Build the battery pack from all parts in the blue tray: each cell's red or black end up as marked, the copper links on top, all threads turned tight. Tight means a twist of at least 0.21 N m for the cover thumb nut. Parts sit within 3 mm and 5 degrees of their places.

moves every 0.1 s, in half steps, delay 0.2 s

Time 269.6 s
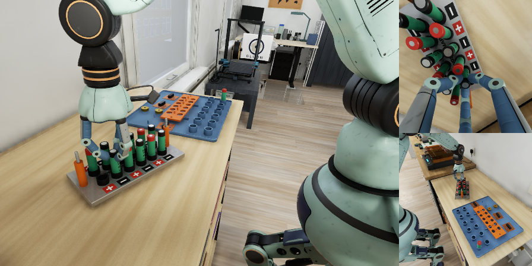C529 R462570348500600500490500400013t500486646i512507646m486508646e535461355

R500498500500494500500t500495500i504502500m496502500
R500488500t500490500i509505500m492505500
R500476500t500493500i507505500m495503500
R504464507i505503500
R511460520
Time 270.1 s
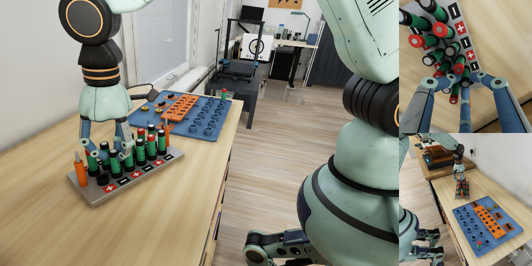C529 R462568348500600500494500400029t500477646i519510646m480511646e536460355

R527466552
R544476583
R552484595
R555488598
R554492596
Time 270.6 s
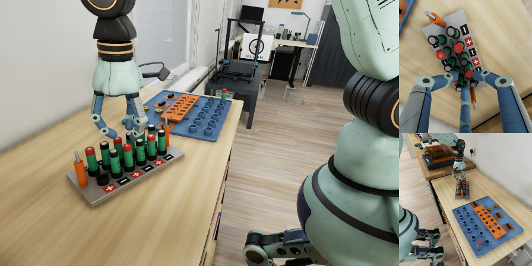C529 R469560362500600500494500400033t500476646i522512647m479512646e546453360

R554494596
R555494598
R552496595
R552498595
R552498597
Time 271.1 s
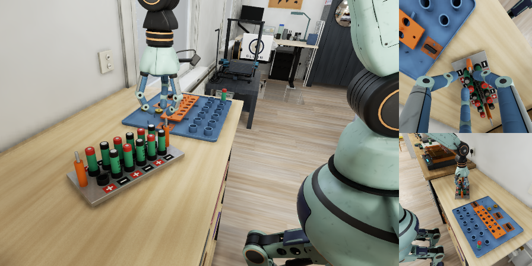C529 R484557388500600499494499400033t500476646i522512647m479512646e555448367

R555498598
R555500598
R552500597
R552500595
R552500597
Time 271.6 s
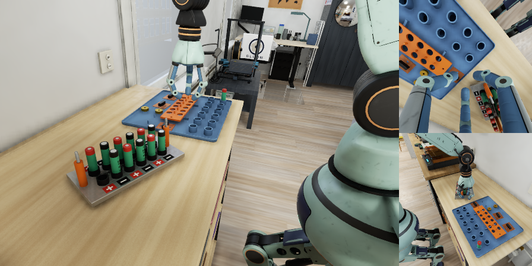C529 R499557415500600500494499400033t500476646i522512647m479512646e559448373

R553500598
R553502598500502500500
R552504597
R552506597
R552506595
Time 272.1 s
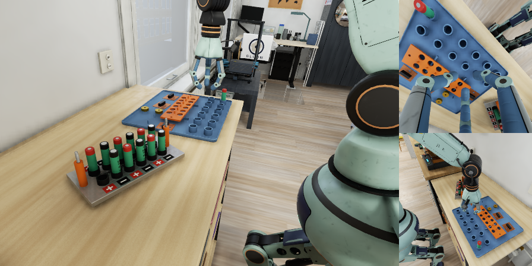C529 R516557445500600499493499400033t500476646i522512647m479512646e560451384

R552510597
R551516591
R537526570
R525534544
R511528522
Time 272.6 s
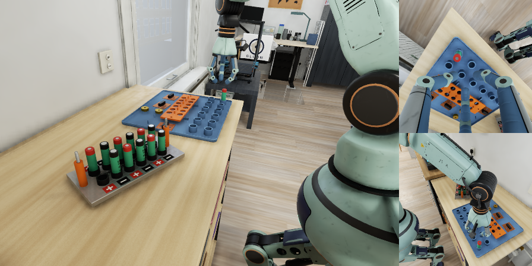C529 R529560467500600499493499400033t500476646i522512647m479512646e561458399

R502516506
R499506498
R499502498
hold
hold
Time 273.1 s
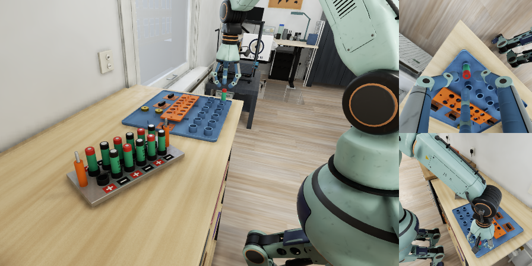C529 R531566472500600500493500400033t500476646i522512647m479512646e560460402

hold
R502514499t500504500i496498500m504498500
R504526499
R504530499t500504500i496498500
R501526497t500504500i496498500m504498500
R501518497t500504500i496498500
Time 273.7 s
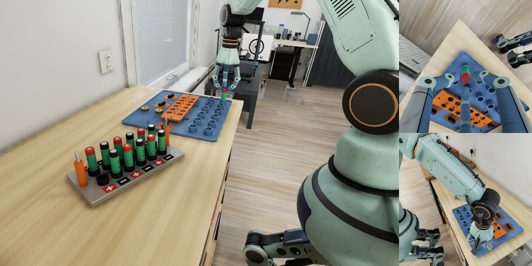C529 R532570471500600500493500400025t500479646i518510647m482510646e560461403

R500508500t500504500i496498500m504498500
Rt500504500i496497500m504498500
R500496500t500504500i496497500m504498500
R502478499t500499500i499499499m501500500
R498456494t500504498i493496496m506496497
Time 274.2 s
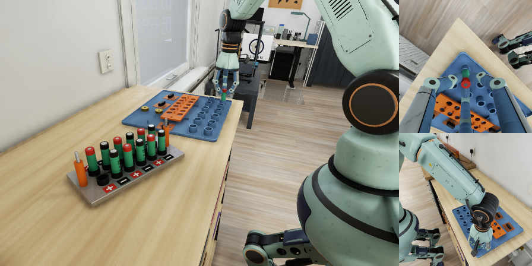C529 R532572471500600500493500400016t500485647i514508647m486508647e559462404

R481446466500496500500t500510495i487493492m512493492
R462448435500492500500t500513493i484491490m516491490
R451458415500492500500t500512494
R447468408500492500500
R446476406500492500500
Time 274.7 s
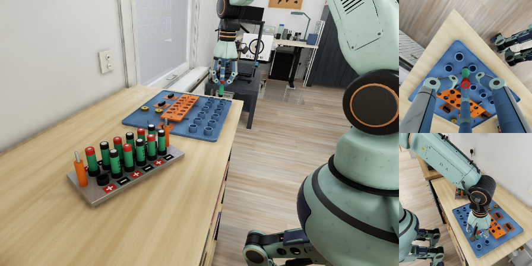C529 R523559456500600500498500400013t500486646i513507646m487507646e560454392

R446480406498492501500
R446480406497490499500
R447480408497490499500
R444482407498492501500
R446484406498492501500
